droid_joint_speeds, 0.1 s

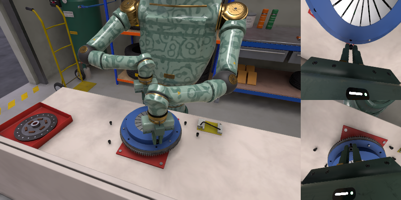R joints 62 30 -93 127 93 -112 103, 279 -84 114, 0 0 -100, -50 87 0, 12. L joints 57 6 -57 70 87 -123 121, 509 48 118, 0 1 -100, -49 87 1, 12. Torso joints 402. Base. Camera 922 168 642, -75 -27 -60, -33 94 -1

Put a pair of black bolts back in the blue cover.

[-0.08, -0.01, 0.01, -0.11, -0.10, 0.06, -0.12, 1.00, -0.07, -0.03, -0.03, -0.05, -0.13, 0.13, -0.08, 1.00, 0.000, 0.000, 0.000, 0.00]
